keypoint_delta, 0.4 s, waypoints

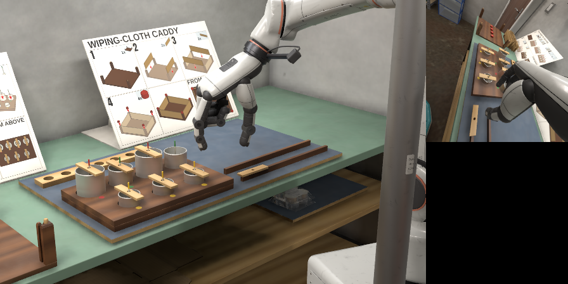R 20 508 1424, -2 100 1, -96 -1 -29, 48, tips 21 19 177, 21 115 178, 9 62 106, -14 57 94, -30 55 85. Base. Camera 1413, 0 34 94, 100 1 0

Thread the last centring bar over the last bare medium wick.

R541517507491499520515500474t500500500i500500500m500500500r500500499l500500501 B500500500
